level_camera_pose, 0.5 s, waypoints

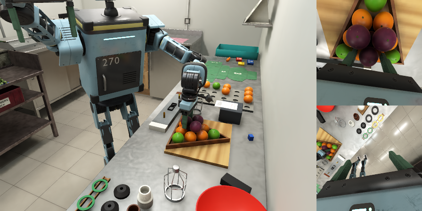R -274 91 544, 5 100 -7, -83 0 -56, 110. L 137 529 825, 0 100 0, -45 1 -89, 66. Base. Camera 608, 0 47 88, 100 0 0
R432523386505600493417500444110 L534632456500600500455501411066 B500500500

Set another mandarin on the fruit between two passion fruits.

L536621457501600500454501411066
